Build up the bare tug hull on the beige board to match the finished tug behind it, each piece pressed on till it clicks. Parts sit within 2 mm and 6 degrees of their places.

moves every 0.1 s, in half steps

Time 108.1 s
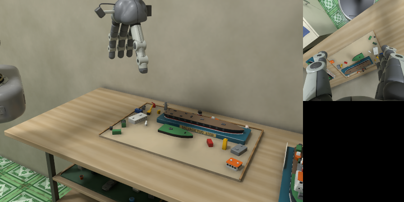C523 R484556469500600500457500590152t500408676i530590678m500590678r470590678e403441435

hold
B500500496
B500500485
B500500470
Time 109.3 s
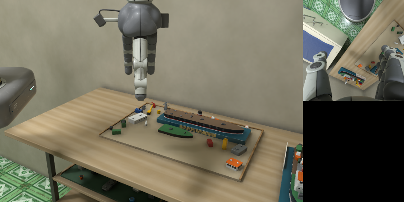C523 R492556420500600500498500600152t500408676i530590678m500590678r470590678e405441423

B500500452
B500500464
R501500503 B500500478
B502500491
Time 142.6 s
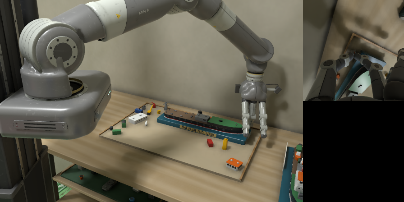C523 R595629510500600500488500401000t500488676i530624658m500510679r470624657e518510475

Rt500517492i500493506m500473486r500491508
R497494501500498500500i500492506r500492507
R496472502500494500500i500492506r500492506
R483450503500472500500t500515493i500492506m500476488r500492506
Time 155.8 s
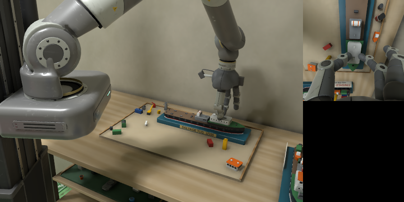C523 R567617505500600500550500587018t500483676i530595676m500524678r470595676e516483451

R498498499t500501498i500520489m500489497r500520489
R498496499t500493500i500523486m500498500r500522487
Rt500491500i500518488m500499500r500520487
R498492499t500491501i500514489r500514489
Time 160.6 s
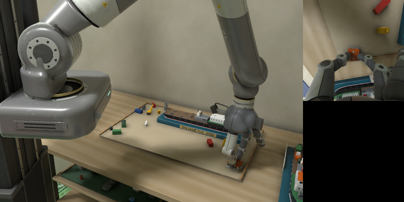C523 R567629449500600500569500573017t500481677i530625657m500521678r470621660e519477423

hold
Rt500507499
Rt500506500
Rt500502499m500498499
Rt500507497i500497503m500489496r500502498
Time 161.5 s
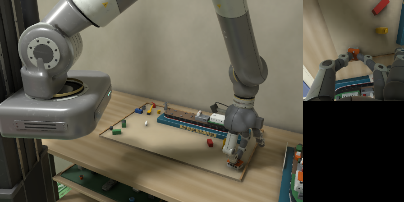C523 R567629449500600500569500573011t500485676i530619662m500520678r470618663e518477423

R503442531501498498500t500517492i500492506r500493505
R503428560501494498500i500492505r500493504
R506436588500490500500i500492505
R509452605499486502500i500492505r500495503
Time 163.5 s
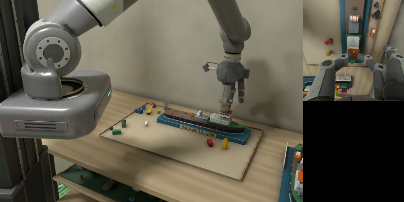C523 R570611505500600500550500587011t500486676i530595676m500520678r470598675e515480449

R496512495
R498512499
R498512499
R500512500
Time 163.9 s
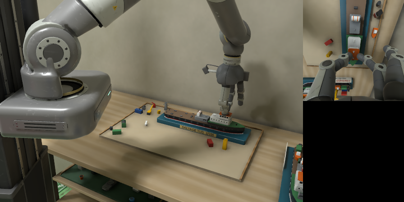C523 R570612504500600500550500587011t500485676i530595676m500520678r470598675e516482449

R500514500
R500518500
hold
hold
hold
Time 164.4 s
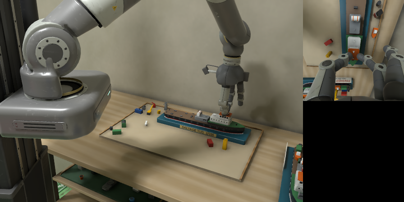C523 R570613504500600500550500587011t500485676i530595676m500520678r470598675e517482449

R501508498t500515493i500503498m500476490r500501499
R501500498t500506497i500514492m500485495r500512493
R499498497t500496499i500522487m500496499r500521487
R499496497t500492500i500521487m500501500r500521486
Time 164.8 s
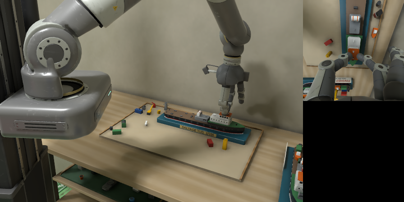C523 R570613504500600500550500587012t500484675i530610668m500520678r470613667e516482449

Rt500492500i500516489m500501500r500517487
R498494499i500511491r500506495
R500484500t500497500r500505496
R500474500t500499500r500503497
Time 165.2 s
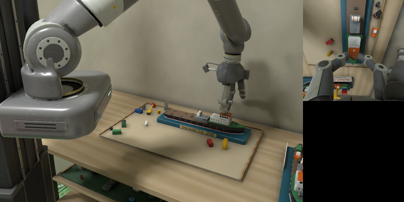C523 R570611504500600500550500587020t500477676i530623658m500521678r470622659e516481449

R500476500
R500484500r500503497
R500492500
Rr500504496
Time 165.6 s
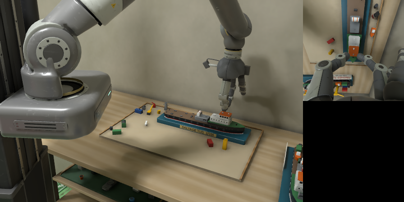C523 R570607504500600500550500587020t500477676i530625657m500521678r470622659e514479448

hold
hold
R486500510500514500500t500505500m500495500r500503497
R468500522498532499500
R446500538496552495500m500495500r500503497
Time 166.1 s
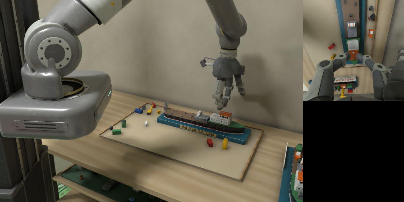C523 R565607507500600499564501577013t500480676i530625657m500517678r470621660e512478450

R431500550496570495500t500501500m500499500
R420502555495580497500t500504499i500498502m500493498r500502498
R420504555492582497500t500502500i500501500m500498500r500504496e452492561
R418504558492584497500t500505498i500499501m500493497r500503497
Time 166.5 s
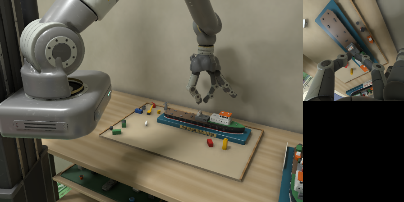C523 R548608519501600494597501525006t500483675i530625657m500513677r470620661e502474464

R417506560491586499500t500500501i500500499m500501501r500505496
R417506560492586502500t500503499i500499501m500495498r500504497
R417508560492588502500t500507497i500498502m500489495r500500499
R416508557493588503500t500500501i500503497m500502501r500503497
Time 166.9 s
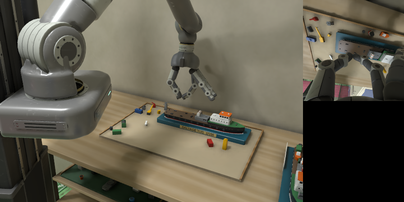C523 R529609533494599489591501459000t500487674i530621660m500507675r470621660e491476477

R415510559495586504500t500498501i500503497
R418514558494586506500m500507503
R419516556496586507500i500505496
R419520556497584508500
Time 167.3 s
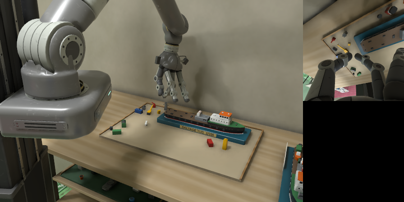C523 R510613546483598492545500411006t500484676i530623659m500513678r470624657e483480487

R421522553497582508500
R430524547498572506500i500501499
R444528537501560506500
R461530527502544504500
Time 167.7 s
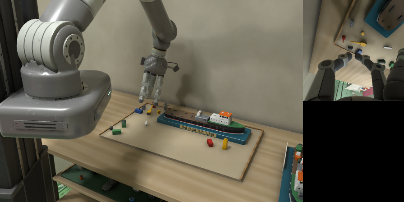C523 R495618556477597501495500400006t500484676i530625657m500514678r470624657e476483492

R474528517501528503500
R483522510502516501500
R492518504502508501500
R498510499
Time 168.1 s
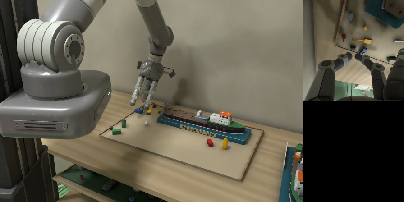C523 R492623558476597504483500401006t500484676i530625657m500514678r470624657e475485495

R501504498
hold
R500500500
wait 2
R499510502501490498500
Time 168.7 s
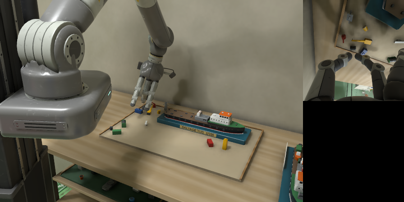C523 R493624558476597504484500401006t500484676i530625657m500514678r470624657e475486495

R497522501501482498500
R498528499500488500500
R500528500500496500500
R500518500
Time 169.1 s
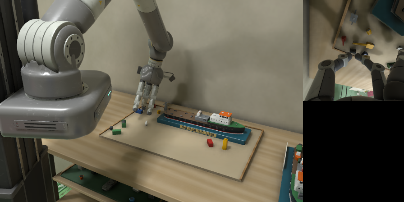C523 R492629558476597502492500400006t500484676i530625657m500514678r470624657e477490497

hold
hold
R500502500t500503500m500496500
Rt500504500
Rm500495500
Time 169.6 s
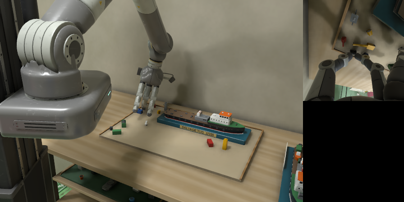C523 R492630558476597503492501400004t500486676i530625657m500513679r470624657e477490497

Rt500504500m500494499
Rt500505500m500494499
Rt500501500m500497499
Rt500506497i500497503m500488495r500497503
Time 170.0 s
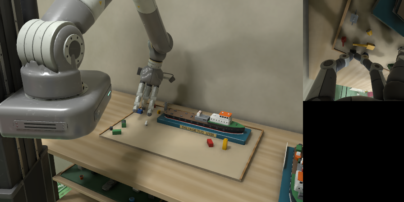C523 R492630558476597503492501400000t500488676i530625657m500511679r470624657e477490497

Rt500512494i500493506m500479490r500493506
R498500499t500516492i500493506m500473486
R501480498i500492506r500492506
R508454496t500514493i500492506m500476488r500492506
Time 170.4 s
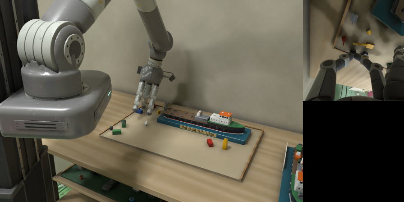C523 R493627558476597503492501400000t500488676i530616664m500511678r470616664e476489496

R528428480500504500500t500509496i500492506m500484493r500492506
R552416462500508500500t500507497i500492505m500487494r500492505
R575424446500510500500t500508497i500492505m500486494r500492505e524450446
R588440436499512502500t500510496i500492505m500483492r500492505
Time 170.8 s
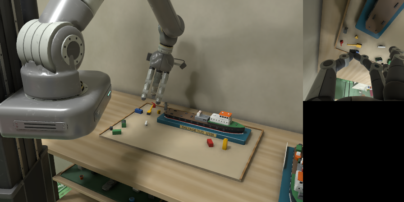C523 R503612550477597504487501401000t500488676i530608670m500510678r470608670e478478487

R598454433499514502500t500511495i500492505m500481491r500492505
R602462431499514502500t500513494i500493504m500479490r500493504
R601470428499514502500t500512495m500481491
R603476429500516500500t500507497i500497501m500488495r500497501
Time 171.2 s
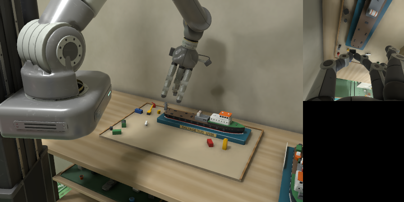C523 R528602533477597507475501403000t500488676i530600675m500510678r470599675e486473477

R604480428498516499500i500497501r500497501
R602484427498514499500
R604490428500514500500i500497501r500497501
R605492426500516500500
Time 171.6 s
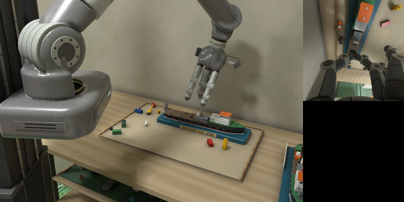C523 R551599517478597510463501407000t500488676i530596676m500510678r470596676e496474470

R604494428500516500500
R604498428500514500500
R603504429500514500500
R595512434500514500500t500508496m500486493
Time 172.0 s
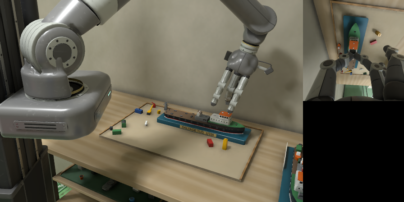C523 R574599501478597512453500412000t500488676i530595676m500510678r470595676e508481464

R562538455498510499500
R527562482
R506562499t500510495m500484492
R499548502t500512495m500482491
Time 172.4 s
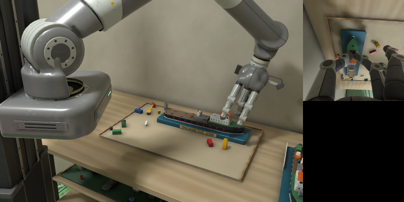C523 R580611497479597512451500413000t500487676i530595676m500510678r470595676e515490463

R498532499t500514494m500479490
R498520499t500509496i500499501m500486494r500499501
R499510502t500508497m500488495r500499500
R500504500i500499500
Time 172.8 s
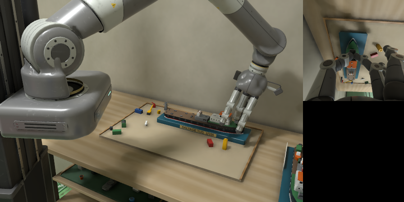C523 R580615497479597512451500413000t500487676i530594677m500510678r470594677e516493464

hold
R500500500r500501500
hold
hold
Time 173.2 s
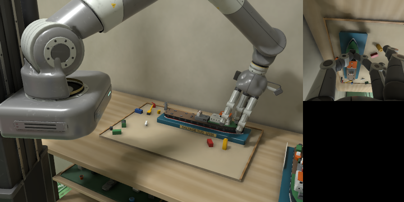C523 R580615497479597512451500413000t500487676i530594676m500510678r470595676e516493464

R498504499503502499500
R498508499
R500510500
R499512502
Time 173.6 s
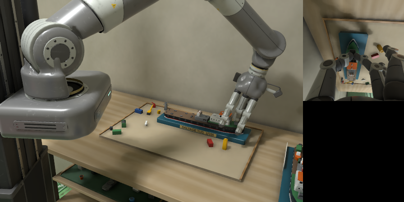C523 R580617498480597513450501414000t500487676i530594676m500510678r470595676e517493464

R500512500
R500512500
R500516500t500508496i500501500m500487494
R500518500t500510495m500484492
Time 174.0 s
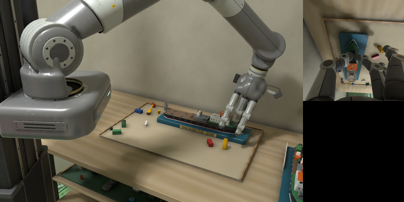C523 R580618497480597513450502414000t500488676i530595676m500510678r470595676e517494464

Rt500512495m500481491
R499516502t500513494m500479490
Rt500515493m500476488
Rt500517492m500474486
Rt500516492m500474487
R500506500t500510495i500508496m500482491r500508496
R500498500t500498498i500517491m500498497r500517491
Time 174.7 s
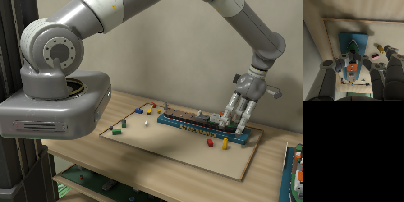C523 R580618497480597513450501414000t500487675i530598675m500510678r470598675e517494464

Rt500490500i500522487m500509500r500528482
R500496500t500489501i500519487m500512501
R500494500i500514489m500513502r500513490
R500492500t500495501i500509492m500506501r500506495
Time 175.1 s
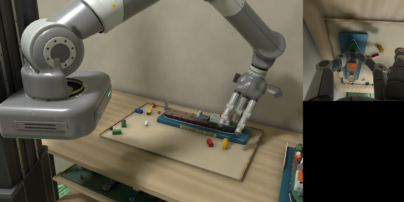C523 R580617498480597513450501414020t500478676i530621660m500521678r470623659e517494464

R498478499i500506495m500501500
R495460504
R477450520499498497500
R455452542498496496500
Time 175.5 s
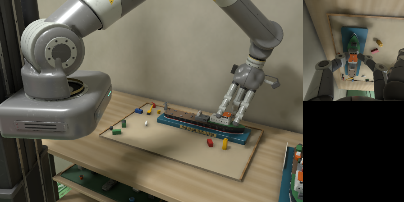C523 R577608501481597513450502413021t500477676i530625656m500521678r470624658e513488464

R432470565493494496500e450460531
R417490581492492494500
R410502587490492493500
R408504587491494492500
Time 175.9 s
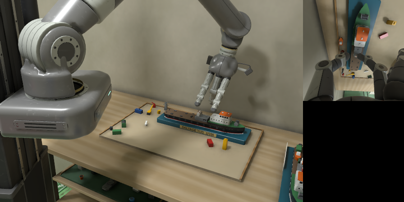C523 R561606516484599507455499411021t500477676i530625657m500521678r470624658e501481473

R409506586493492493500
R409508586493492493500
R412512585493492493500
R412516585493492493500
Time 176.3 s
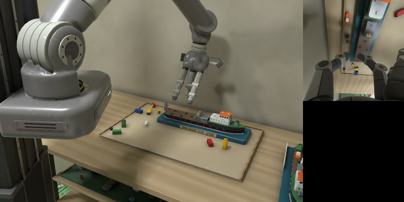C523 R538609537491600500460496408021t500477676i530625657m500521678r470624658e486480484

R413522583493494493500
R416526579496494492500
R429530566494494494500
R447530551496496495500
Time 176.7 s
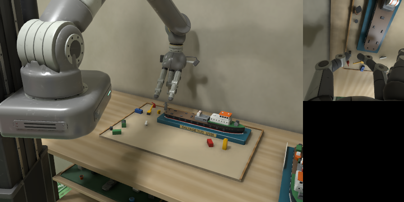C523 R521615553496600495464494407021t500477676i530625657m500521678r470624658e474485495

R465532534498496496500
R478530522
R488522511
R495516504
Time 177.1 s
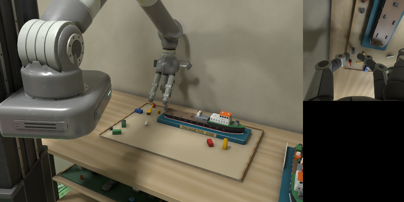C523 R517621558498600494466493406021t500477676i530625657m500521678r470624658e471491500

R498508499
R499504497
hold
R500500500
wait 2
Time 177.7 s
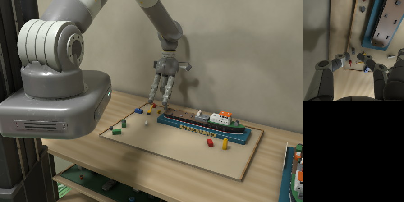C523 R517621557497600494465494406021t500477676i530625657m500521678r470624658e471491500

R501514498
R501526498498502499500
R501532498
R498530499
